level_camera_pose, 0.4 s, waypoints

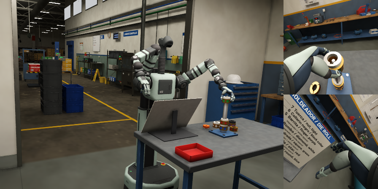R 34 251 1618, 0 100 0, 49 0 -87, 81, tips 13 -10 103, 18 89 104, 3 90 105, -11 90 102. L 637 289 1718, -32 79 -52, -85 0 52, 52, tips 12 -7 105, 20 -72 105, 5 -72 105, -8 -36 46. Base. Camera 546, 1 16 99, 100 -5 0
R508563655500600500549500413081t500500500i500500500m500500500r500500500 L659572679468579448415500552052t500500500i500500500m500500500r500500500 B500500500

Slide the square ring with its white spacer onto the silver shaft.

L659590679468579448415500552037t503467493i499516498m500515496
